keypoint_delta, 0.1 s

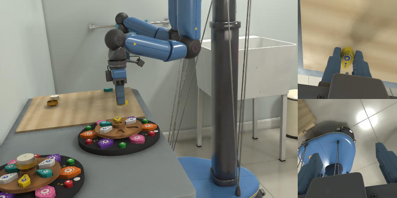R -152 328 1831, 0 100 0, 14 0 99, 94. L -127 358 1156, 0 100 0, -19 0 98, 24. Base. Camera 1207, -2 30 95, 100 6 0

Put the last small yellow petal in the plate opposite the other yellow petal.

R500500500 L501477477499500493504501511 B500500500
